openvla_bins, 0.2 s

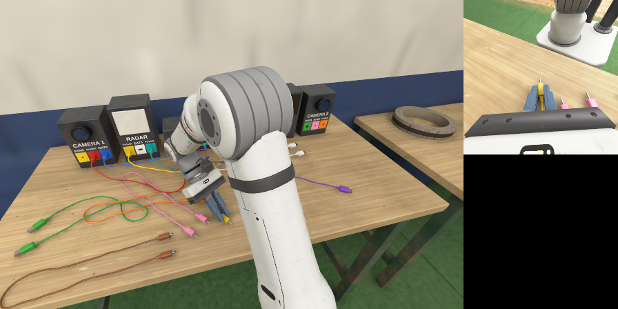R -26 170 620, 52 85 6, -67 45 -58, 12. Base. Head -12 38. Camera 530, 0 -79 -61

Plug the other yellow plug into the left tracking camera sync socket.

128 122 124 128 128 128 0 128 128 128 128 128
